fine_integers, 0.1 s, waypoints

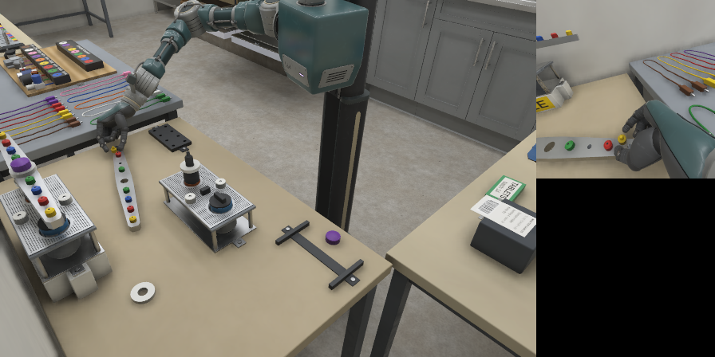R 622 -151 830, 21 67 -71, 95 -31 -1, 14, tips 15 26 124, 15 67 125, 6 43 74, -10 41 66, -21 40 59. Base. Camera 666 937 1458, -36 -71 -60, -89 46 -1
62162,-15138,83045,-20664,-14927,-8334,1401,1496,2598,12418,1496,6654,12503,607,4343,7396,-1037,4061,6555,-2146,3953,5939,0,0,0

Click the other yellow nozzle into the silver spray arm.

62167,-15138,82852,-20727,-14920,-8280,1434,1454,2697,12420,1459,6707,12506,590,4342,7337,-950,4070,6526,-2078,3924,5944,-11,-15,-6
